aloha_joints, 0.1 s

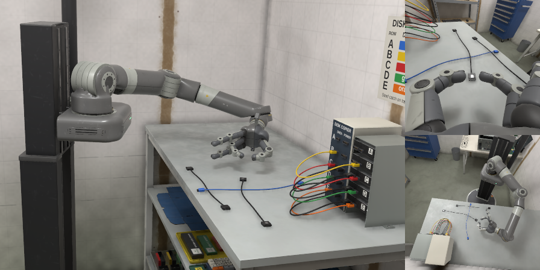R joints -62 97 -76 66 -13 112 158, 591 76 74, -23 -90 -38, -97 22 6, 26, tips 0 -26 158, 30 124 157, 0 24 160, -30 125 157. Torso joints 773. Base. Camera 432 -1663 613, 0 97 -26, 100 2 5
[-1.080, 1.685, -1.319, 1.158, -0.224, 1.962, 2.753, 0.17, 0.000, -0.026, 0.158, 0.030, 0.124, 0.157, 0.000, 0.024, 0.160, -0.030, 0.125, 0.157, 0.773, 0.000, 0.000, 0.000]

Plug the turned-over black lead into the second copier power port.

[-1.093, 1.652, -1.314, 1.212, -0.150, 1.894, 2.766, 0.18, 0.000, -0.026, 0.158, 0.030, 0.124, 0.157, 0.000, 0.024, 0.160, -0.030, 0.124, 0.157, 0.773, 0.000, 0.000, 0.000]
